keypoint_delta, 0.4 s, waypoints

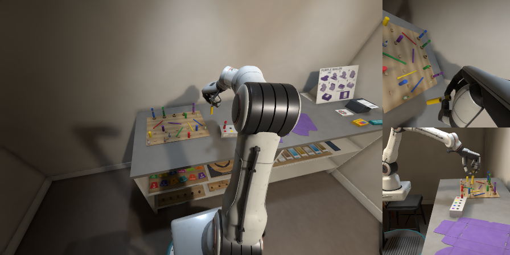R 140 517 765, 25 94 24, -65 -2 76, 2, tips 25 48 154, 26 79 157, 9 64 89, -15 61 79, -32 60 72. Base. Camera 1519, 0 69 72, 100 0 0

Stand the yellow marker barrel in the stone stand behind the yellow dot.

R606486453493501505497501497t501505498i501495497m500500500r500500500l501500500 B500500500
